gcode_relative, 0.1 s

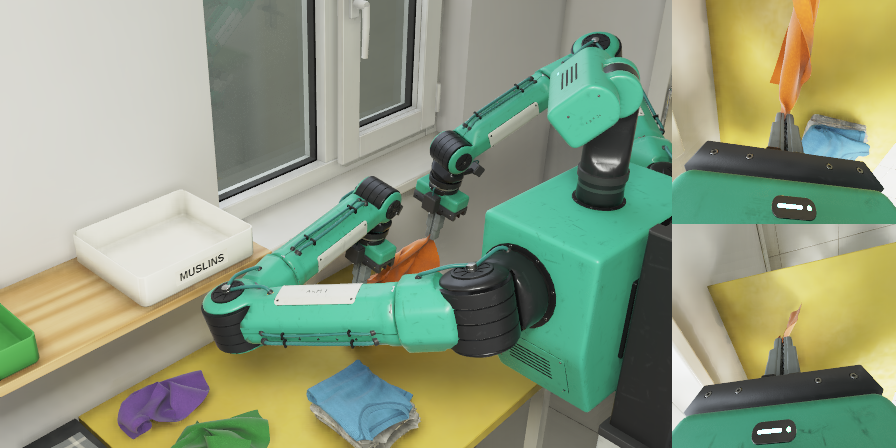R 518 -155 992, 18 1 -98, -98 -7 -18, 2. L 500 82 974, 19 2 -98, -98 -6 -19, 2. Base. Camera -523 1058 1907, 65 -58 -49, -67 -75 0

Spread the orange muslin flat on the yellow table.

T1 G91 G1 X-6.8 Y-0.4 Z-7.4 A0.4 B-0.2 C0.0 S0.0
T2 G91 G1 X-7.3 Y-0.6 Z-8.0 A0.1 B-0.4 C0.0 S0.0
